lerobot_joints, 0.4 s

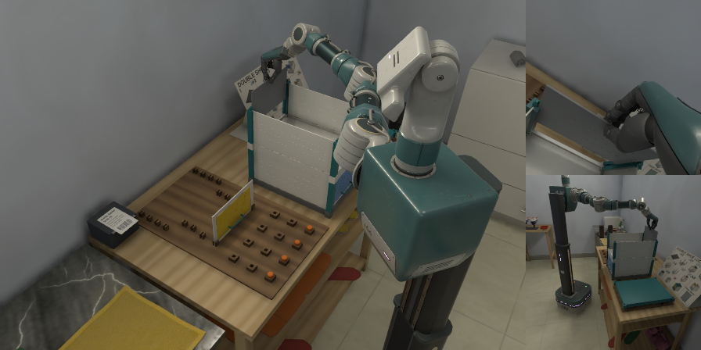R joints 104 125 -87 47 96 -58 -31, 21 -865 1171, 9 -6 -99, 60 -79 10, 0, tips 15 39 123, 23 51 126, 7 51 125, -10 40 63, -21 38 54. Torso joints 877. Base. Camera 537 568 2010, -25 -73 -64, -95 32 0
{"j1.pos": 104.3, "j2.pos": 124.9, "j3.pos": -87.0, "j4.pos": 47.2, "j5.pos": 96.0, "j6.pos": -57.6, "j7.pos": -31.2, "grip.pos": 0, "thumb_x.pos": 15.1, "thumb_y.pos": 39.2, "thumb_z.pos": 123.2, "index_x.pos": 23.2, "index_y.pos": 50.7, "index_z.pos": 125.7, "middle_x.pos": 6.6, "middle_y.pos": 50.7, "middle_z.pos": 124.6, "ring_x.pos": -9.7, "ring_y.pos": 40.0, "ring_z.pos": 62.7, "little_x.pos": -20.5, "little_y.pos": 37.7, "little_z.pos": 54.4, "t1.pos": 877.2, "forward.pos": 0.0, "left.pos": 0.0, "turn_left.pos": 0.0}

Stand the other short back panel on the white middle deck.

{"j1.pos": 113.2, "j2.pos": 125.3, "j3.pos": -95.5, "j4.pos": 44.6, "j5.pos": 95.9, "j6.pos": -53.6, "j7.pos": -35.8, "grip.pos": 0, "thumb_x.pos": 21.1, "thumb_y.pos": 76.0, "thumb_z.pos": 101.4, "index_x.pos": 17.8, "index_y.pos": 29.2, "index_z.pos": 114.7, "middle_x.pos": 4.3, "middle_y.pos": 33.7, "middle_z.pos": 113.8, "ring_x.pos": -9.9, "ring_y.pos": 40.1, "ring_z.pos": 63.3, "little_x.pos": -20.0, "little_y.pos": 37.7, "little_z.pos": 54.1, "t1.pos": 877.3, "forward.pos": 0.1, "left.pos": -0.1, "turn_left.pos": 0.0}
